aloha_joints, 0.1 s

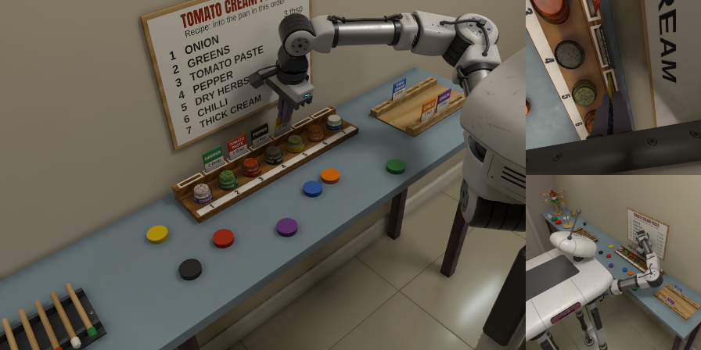R joints 50 110 -76 108 100 -89 151, 735 62 812, 26 0 -97, 97 0 26, 3. Torso joints 365. Base. Camera 16 618 1379, 65 -43 -63, -61 -79 -8
[0.877, 1.912, -1.325, 1.892, 1.746, -1.560, 2.636, 0.03, 0.365, 0.000, 0.000, 0.000]

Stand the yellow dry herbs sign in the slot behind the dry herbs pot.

[0.871, 1.903, -1.338, 1.887, 1.733, -1.553, 2.634, 0.05, 0.365, 0.000, 0.000, 0.000]
